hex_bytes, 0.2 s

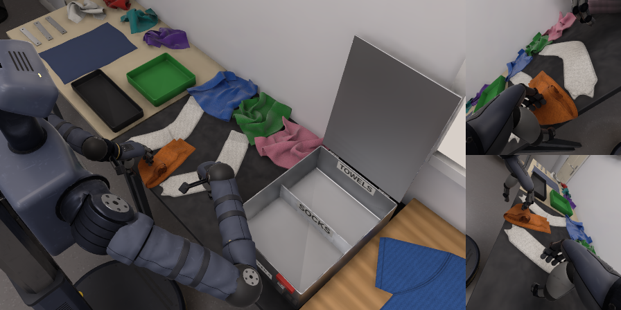R -95 1158 765, 0 100 0, -37 0 93, 53, tips 15 13 124, 21 81 125, 4 81 125, -12 81 122, -27 82 109. L -330 1209 883, 4 100 4, -75 6 -66, 50, tips 15 -14 124, 21 -79 125, 4 -80 125, -12 -80 122, -27 -82 109. Base. Camera 2062, -1 79 61, 100 1 0

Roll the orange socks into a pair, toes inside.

80080080080080080073F8008008008008008008008008008008008008008008008087EB8877A68177FF7A3800800800800800800800800800800800800800800800800800800
